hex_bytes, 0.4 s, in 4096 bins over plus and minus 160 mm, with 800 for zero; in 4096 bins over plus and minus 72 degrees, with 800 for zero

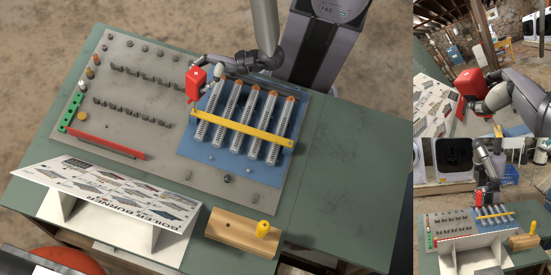R 1 1107 622, -68 34 -65, -68 1 73, 36, tips 11 11 104, 18 60 106, 4 61 105, -10 62 102. Base. Camera 1344, 2 92 39, 100 -3 0

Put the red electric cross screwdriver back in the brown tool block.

9417D67B48717FE7CDBC18117FE801800800800800800800800800800800800800
